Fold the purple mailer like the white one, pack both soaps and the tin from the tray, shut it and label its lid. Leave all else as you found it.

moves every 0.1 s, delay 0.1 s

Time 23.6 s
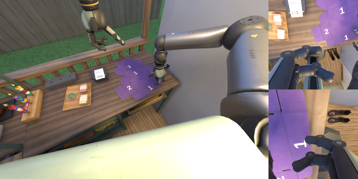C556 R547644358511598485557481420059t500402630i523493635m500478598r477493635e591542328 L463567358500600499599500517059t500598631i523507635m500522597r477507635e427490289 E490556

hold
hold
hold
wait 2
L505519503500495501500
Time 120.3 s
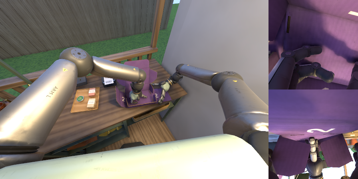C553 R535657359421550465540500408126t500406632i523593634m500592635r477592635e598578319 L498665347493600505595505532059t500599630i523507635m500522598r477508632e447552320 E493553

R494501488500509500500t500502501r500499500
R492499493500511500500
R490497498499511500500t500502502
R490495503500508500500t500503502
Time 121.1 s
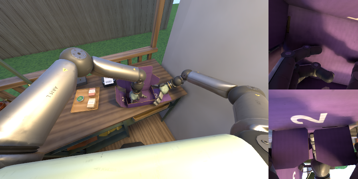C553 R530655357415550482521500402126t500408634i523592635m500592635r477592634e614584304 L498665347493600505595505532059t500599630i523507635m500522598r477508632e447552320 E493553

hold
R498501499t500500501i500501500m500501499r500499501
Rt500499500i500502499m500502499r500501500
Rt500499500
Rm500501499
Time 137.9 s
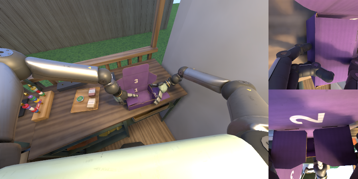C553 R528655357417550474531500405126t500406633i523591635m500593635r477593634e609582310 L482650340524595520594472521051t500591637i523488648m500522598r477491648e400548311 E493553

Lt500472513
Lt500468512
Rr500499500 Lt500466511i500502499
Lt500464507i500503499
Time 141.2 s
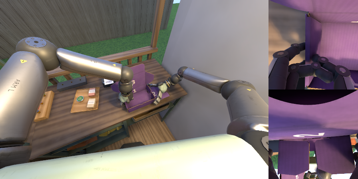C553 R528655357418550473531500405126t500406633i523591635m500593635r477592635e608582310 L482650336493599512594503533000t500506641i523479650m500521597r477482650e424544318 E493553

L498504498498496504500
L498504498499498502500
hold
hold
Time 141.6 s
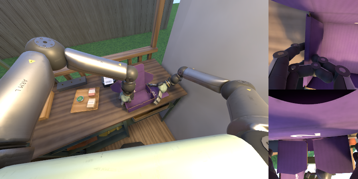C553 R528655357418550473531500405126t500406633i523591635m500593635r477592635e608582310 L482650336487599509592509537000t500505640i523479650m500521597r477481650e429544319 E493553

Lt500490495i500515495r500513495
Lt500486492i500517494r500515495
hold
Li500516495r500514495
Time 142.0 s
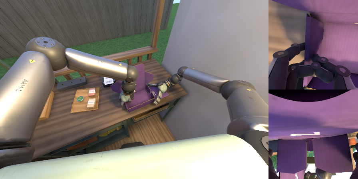C553 R528655357418550473531500405126t500406633i523591635m500593635r477592635e608582310 L482650336487599509592509538000t500505641i523479650m500521597r477481650e429544319 E493553

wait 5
L498502498502501495500
L497501498504501491500
L496500497505501489500
L496499498505502489500
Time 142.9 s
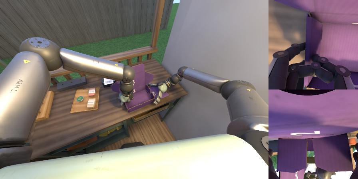C553 R528655357418550473531500405126t500406633i523591635m500593635r477592635e608582310 L482650336493599512593502537000t500505641i523480650m500521597r477480650e424544318 E493553

L497498498504502489500e467495491
L498498499504501490500
L499498499503501493500
hold
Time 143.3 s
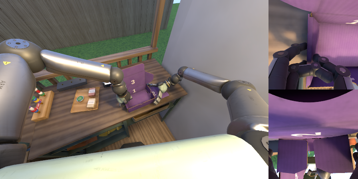C553 R528655357418550473531500405126t500406633i523591635m500593635r477592635e609582310 L482649336508598518593486535000t500507642i523480650m500521597r477481649e411544315 E493553

hold
hold
Lt500485491r500516494
Lt500484490i500517494r500517494
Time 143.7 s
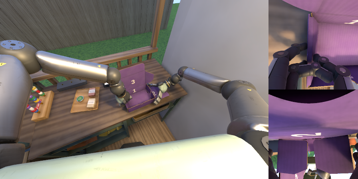C553 R528655357418550473531500405126t500406633i523591635m500593635r477592635e608582310 L482649336511598519592483534000t500507642i523480650m500521597r477481649e409544315 E493553

Lt500483490
Lr500516495
Li500516495
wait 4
Lt500515500i500516494r500516494
Lt500512498i500517494r500517494
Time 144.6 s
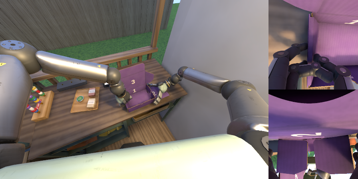C553 R528655357418550473531500405126t500406633i523591635m500593635r477592635e608582310 L482649336511598518592483534000t500507642i523481649m500521597r477482649e409544315 E493553

Lt500510496
Lt500510495
Lt500510495i500508497r500508497
Lt500512497i500508497r500507497
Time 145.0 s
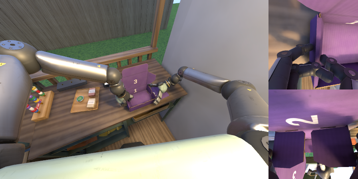C553 R528655357418550473531500405126t500406633i523591635m500593635r477592635e608582310 L482648336511598519592483534000t500524641i523493646m500521598r477493645e409544315 E493553

Lt500509501i500508497r500508497
L499501499
Lt500501502i500506497r500506497
Lt500497502i500506497r500506497
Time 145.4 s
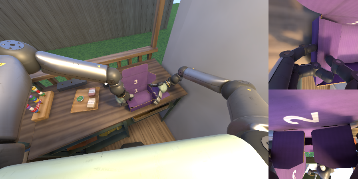C553 R528655357418550473531500405126t500406632i523591635m500593635r477592634e608582310 L482649336511598519592483534000t500536639i523499644m500521598r477499643e409545315 E493553

Li500507496r500507496
Lt500496501i500508496r500507496
Li500508495r500508495
L499501499500500501500t500496500i500508496
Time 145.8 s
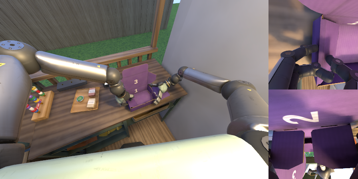C553 R528655357418550473531500405126t500405632i523591635m500593634r477592634e609582310 L482649336511598519592483534000t500536641i523501642m500521598r477502642e409545315 E493553

L498502499499499504500
Rt500501501 L497503498498499506500
Rm500499500 L497503498497499507500
L496503498497499507500
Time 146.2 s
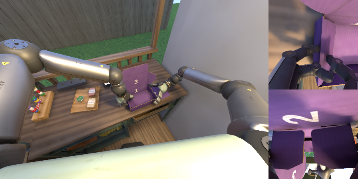C553 R528655357417550473531500405126t500405632i523591635m500593634r477592634e609582310 L481649335506598517593488535000t500536642i523504641m500521598r477505640e412544316 E493553

Rt500502501 L495504498497499507500
L495504498497499507500
Rm500501500 L495505498497499507500i500505497r500505497
L495505498498499507500i500506496r500506496
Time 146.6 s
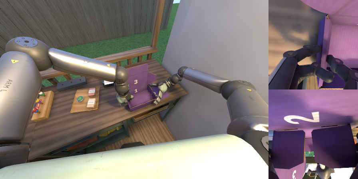C553 R528655357418550473531500405126t500406633i523591635m500592634r477592634e608582310 L479650335496599513593499536000t500536642i523507639m500521598r477508638e419543317 E493553

Li500507495r500507495
L496505498499499502500i500507495r500507495
Rr500501500 Lt500494500i500508495r500507495
Li500507495r500507495
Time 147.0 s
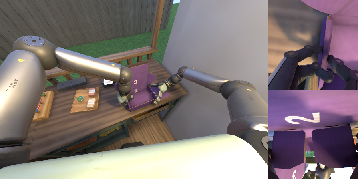C553 R528655357418550473531500405126t500407633i523591635m500593634r477592634e608582310 L479650335491599511593504538000t500538642i523510638m500521598r477510637e423543318 E493553

Rt500499500 Lt500494503i500500497r500501496
Lt500487503i500502496r500503495
Lt500486503
L498503498i500503497
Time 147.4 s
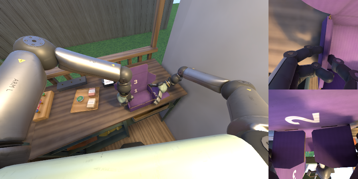C553 R528655357418550473531500405126t500406633i523591635m500593634r477594634e608582310 L479650335491599511592504538000t500539644i523509636m500521598r477510635e423543318 E493553

Rr500499500 Li500504496
Li500505495r500506495
Li500506495
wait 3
L497504498499501498500
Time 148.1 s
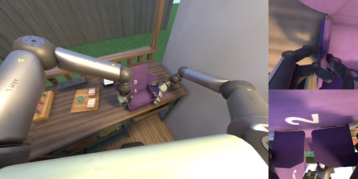C553 R528655357418550473531500405126t500406633i523591635m500593634r477592634e608582310 L479650335491599511593504538000t500536646i523507637m500521598r477508636e423543318 E493553

L497504499499501494500
L497503499500501492500
L498502499500501492500
L499502499500501492500
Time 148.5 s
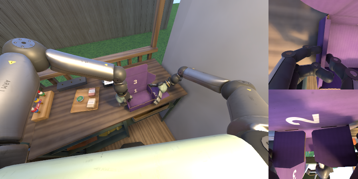C553 R528655357418550473531500405126t500406633i523591635m500593634r477592634e608582310 L479650335501599512593495536000t500536646i523507636m500521598r477508636e416544317 E493553

L500501500500501492500
L500500499500501495500t500490500
hold
Lt500489501
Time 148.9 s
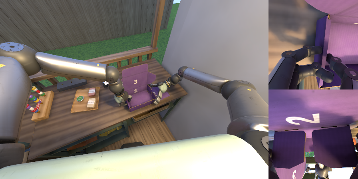C553 R528654357418550473531500405126t500406633i523591635m500593634r477592634e609582310 L479650335510599512593486535000t500535647i523508635m500521598r477508635e408546314 E493553

hold
Lt500503499i500504495r500504495
Lt500505497i500507493r500507493
hold
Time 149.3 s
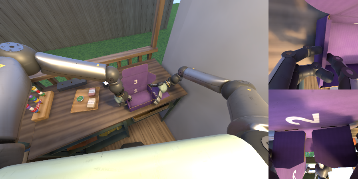C553 R528655357418550473531500405126t500406633i523591635m500593634r477592634e608582310 L479650335510599512593486535000t500538648i523509634m500521598r477509634e408546314 E493553

Lt500502498i500504497r500503497
Lt500500499i500502498
Lt500501499i500502498r500502498
Lt500501498i500503497r500502497
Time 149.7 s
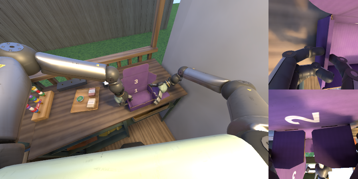C553 R528655357418550473531500405126t500406633i523591635m500593634r477592634e608582310 L479650335510599512593486535004t500543646i523511631m500521598r477512631e408546314 E493553

Rt500501499
hold
hold
hold
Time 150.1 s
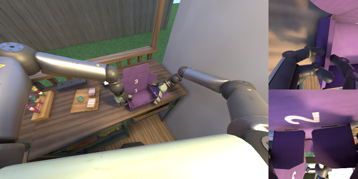C553 R528655357418550473531500405126t500407632i523591635m500593634r477592634e608582310 L479650335510599511593486535007t500546644i523512630m500521598r477513629e408546314 E493553

Rt500499500
hold
hold
L499502499499500503500
L499502498497499506500
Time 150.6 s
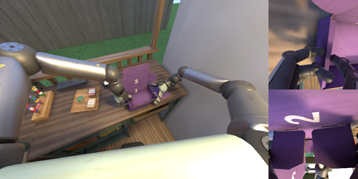C553 R528655357418550473531500405126t500406632i523591635m500593634r477592634e608582310 L479650335510599511593486535007t500546644i523512630m500521598r477513629e408546314 E493553

L500502498497499507500
L500503498497500507500
L499503498497500507500
L499503498498499507500
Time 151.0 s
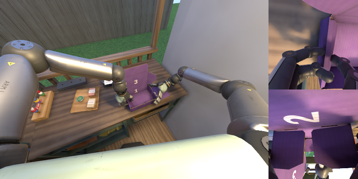C553 R528655357418550473531500405126t500406632i523591635m500593634r477592634e608582310 L479651335501600507593497536007t500546644i523512630m500521598r477513629e415545317 E493553

hold
L499502498499500502500
hold
hold
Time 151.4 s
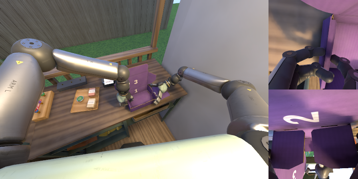C553 R528655357418550473531500405126t500406632i523591635m500593634r477592634e608582310 L479651334494600505593503537007t500546644i523513629m500521598r477513628e420545318 E493553

Lt500502499i500502498r500502499
Rm500499500 Lt500493499i500503497r500503497
Li500504496r500503496
Li500504496r500503496
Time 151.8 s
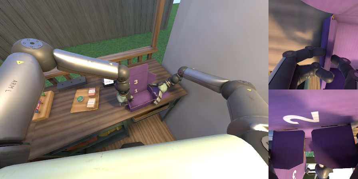C553 R528655357418550473531500405126t500406632i523591635m500593634r477592634e608582310 L479651334494600505593504537007t500546643i523513629m500521598r477514628e420545318 E493553

Lt500494500i500504496r500503496
Li500504495r500504496
Lr500504495
hold
hold
Lt500492499i500504495
Lt500491499i500505494
hold
Li500505494
hold
hold
Li500505493
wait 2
Lt500490499
Lt500489499
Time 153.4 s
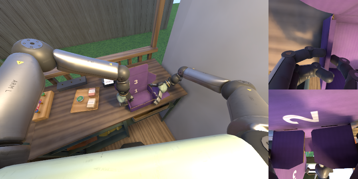C553 R528655357418550473531500405126t500406632i523591635m500592634r477592634e608582310 L479651334495600505593503537006t500545643i523513625m500521598r477514626e420545318 E493553

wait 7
L499504499
L499506499
L499506499
hold
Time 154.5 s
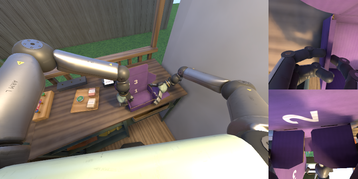C553 R528655357418550473531501405126t500406632i523591635m500592634r477592634e608582310 L479652335495600505593503537006t500545642i523513625m500521598r477514625e420545318 E493553

hold
Lt500503500i500501500r500501500
Rt500501501 Lt500503498
Lt500505497
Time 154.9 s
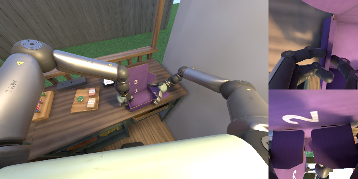C553 R528655357418550473531500405126t500406632i523591635m500592634r477592634e608582310 L479652335495600505593502537007t500546642i523513625m500521598r477514625e420545318 E493553

Lt500505496i500499500r500499500
hold
Lt500499498
hold
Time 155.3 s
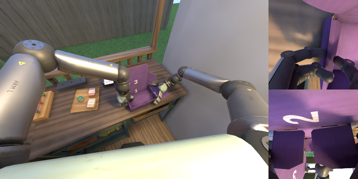C553 R528655357418550473531500405126t500406632i523591635m500592634r477592634e608582310 L479653334494600505593503537013t500552638i523512625m500521598r477513625e420546318 E493553

hold
hold
L500504499
Rt500499500 L499506499
L499505499
